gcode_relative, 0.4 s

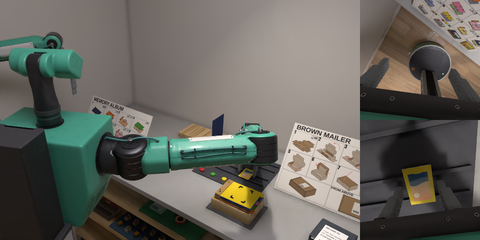R 545 -607 32, 1 0 -100, -42 -91 -1, 62. L 454 211 395, 0 0 -100, 0 -100 0, 110. Base. Camera -703 -574 893, 87 20 -44, 22 -98 0

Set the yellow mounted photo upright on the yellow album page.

T1 G91 G1 X0.3 Y-0.1 Z-4.7 A-0.4 B0.1 C0.1 S61.8
